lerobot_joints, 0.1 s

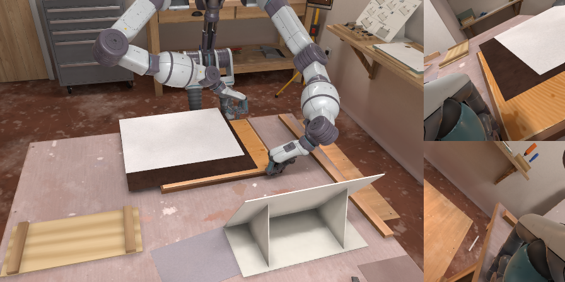R joints 88 41 -121 129 9 -35 36, 382 32 780, 24 8 -97, 7 99 10, 0, tips 29 54 100, 26 58 153, 9 55 93. L joints 73 18 -56 48 95 -74 -73, 800 54 778, -13 -10 -99, -4 100 -9, 0, tips 30 -54 100, 26 -61 154, 8 -54 93. Torso joints 512. Base. Camera 1782 -453 1678, -79 20 -57, 24 97 2
{"right_j1.pos": 87.6, "right_j2.pos": 41.2, "right_j3.pos": -120.9, "right_j4.pos": 129.4, "right_j5.pos": 8.5, "right_j6.pos": -35.1, "right_j7.pos": 36.0, "right_grip.pos": 0, "right_thumb_x.pos": 29.2, "right_thumb_y.pos": 54.3, "right_thumb_z.pos": 99.8, "right_index_x.pos": 26.3, "right_index_y.pos": 58.0, "right_index_z.pos": 153.1, "right_middle_x.pos": 8.7, "right_middle_y.pos": 54.6, "right_middle_z.pos": 93.1, "left_j1.pos": 72.9, "left_j2.pos": 18.1, "left_j3.pos": -55.8, "left_j4.pos": 48.2, "left_j5.pos": 94.5, "left_j6.pos": -73.5, "left_j7.pos": -72.5, "left_grip.pos": 0, "left_thumb_x.pos": 30.2, "left_thumb_y.pos": -54.4, "left_thumb_z.pos": 99.8, "left_index_x.pos": 25.5, "left_index_y.pos": -61.4, "left_index_z.pos": 154.2, "left_middle_x.pos": 8.2, "left_middle_y.pos": -54.4, "left_middle_z.pos": 93.3, "t1.pos": 511.6, "forward.pos": 0.0, "left.pos": 0.0, "turn_left.pos": 0.0}

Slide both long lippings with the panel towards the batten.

{"right_j1.pos": 88.4, "right_j2.pos": 41.1, "right_j3.pos": -120.7, "right_j4.pos": 128.8, "right_j5.pos": 9.1, "right_j6.pos": -34.8, "right_j7.pos": 35.8, "right_grip.pos": 0, "right_thumb_x.pos": 29.3, "right_thumb_y.pos": 55.2, "right_thumb_z.pos": 99.6, "right_index_x.pos": 25.6, "right_index_y.pos": 60.0, "right_index_z.pos": 154.0, "right_middle_x.pos": 8.9, "right_middle_y.pos": 54.8, "right_middle_z.pos": 93.3, "left_j1.pos": 72.9, "left_j2.pos": 19.1, "left_j3.pos": -57.4, "left_j4.pos": 49.9, "left_j5.pos": 95.9, "left_j6.pos": -72.9, "left_j7.pos": -71.7, "left_grip.pos": 0, "left_thumb_x.pos": 30.2, "left_thumb_y.pos": -54.7, "left_thumb_z.pos": 99.7, "left_index_x.pos": 25.7, "left_index_y.pos": -59.2, "left_index_z.pos": 153.8, "left_middle_x.pos": 8.2, "left_middle_y.pos": -54.4, "left_middle_z.pos": 93.2, "t1.pos": 510.9, "forward.pos": 0.2, "left.pos": -0.1, "turn_left.pos": 0.0}
